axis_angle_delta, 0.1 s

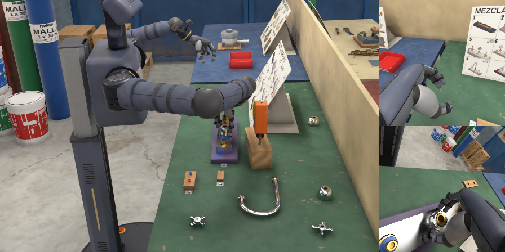R 427 -62 64, -1 0 -100, -56 83 1, 48, tips 15 15 124, 24 78 125, 7 78 125, -10 40 66, -22 39 60. L 403 457 174, 24 -43 -87, -88 -48 0, 38, tips 15 -21 124, 23 -74 125, 6 -73 126, -10 -41 66, -21 -39 60. Base. Camera 281 -1641 838, 1 90 -43, 100 -3 -6

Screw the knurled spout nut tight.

right position: 0.0 0.1 0.0; rotation: -0.84 -0.21 -0.51 0.2; gripper: 3.9; thumb: 0.0 0.9 -0.1; index: 0.0 -0.4 0.0; middle: 0.0 -0.4 -0.1; ring: 0.0 0.0 0.0; little: 0.1 0.1 -0.1
left position: 0.0 0.1 0.0; thumb: 0.1 0.0 0.0; index: 0.0 0.0 0.0; ring: 0.0 0.0 -0.1; little: 0.1 0.0 -0.1
base: 0.0 0.0 0.0
